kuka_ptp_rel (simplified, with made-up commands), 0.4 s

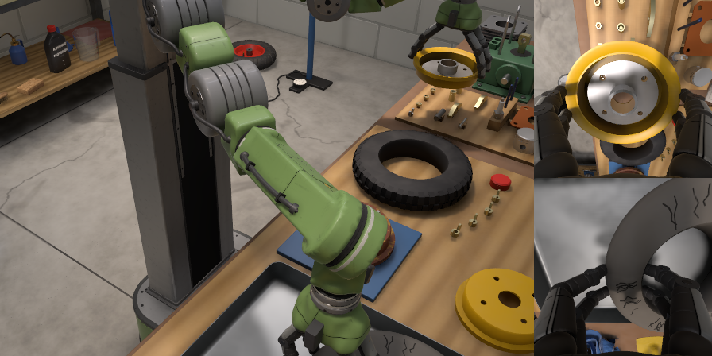R joints 28 35 20 39 140 118 113, 575 -460 892, -3 0 -100, 100 -2 -3, 44, tips 18 -27 145, 18 33 146, -18 33 146, -18 -27 146. L joints 25 -20 67 72 75 -165 -130, 423 355 972, -1 0 -100, 100 -1 -1, 126, tips 18 82 141, 18 -83 141, -18 -83 141, -18 82 141. Torso joints 773. Base. Camera 770 -876 1566, -45 65 -61, 82 57 0

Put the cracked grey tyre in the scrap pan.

R: PTP_REL {A1 0.05, A2 1.90, A3 -4.49, A4 -1.51, A5 3.22, A6 -6.01, A7 3.15}
R: GRIP(29.1)
